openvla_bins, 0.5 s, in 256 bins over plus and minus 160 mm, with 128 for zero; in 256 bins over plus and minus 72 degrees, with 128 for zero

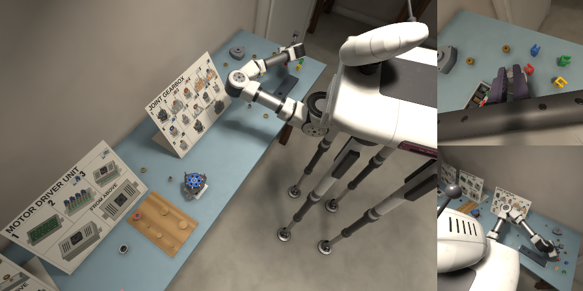R 356 -505 1478, -3 -32 95, 100 -5 2, 11. Base. Camera 1968, -1 -53 -85

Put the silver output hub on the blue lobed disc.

99 165 100 116 129 109 3 128 128 128
